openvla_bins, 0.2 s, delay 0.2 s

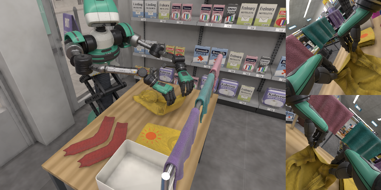R 152 37 949, 30 86 41, 86 -5 -51, 0, tips 15 39 126, 21 55 126, 3 53 126, -13 47 122, -27 49 109. L 242 -6 1013, 8 96 28, -20 -26 95, 0, tips 13 -41 125, 21 -52 126, 4 -53 125, -12 -47 122, -28 -49 109. Base. Camera 666, -2 -84 -55

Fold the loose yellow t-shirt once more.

121 121 126 129 127 131 0 128 128 128 128 128 128 128 128 128 128 128 128 128 128 128 121 120 126 130 130 130 0 128 128 128 128 128 128 128 128 128 128 128 128 128 128 128 128 128 128
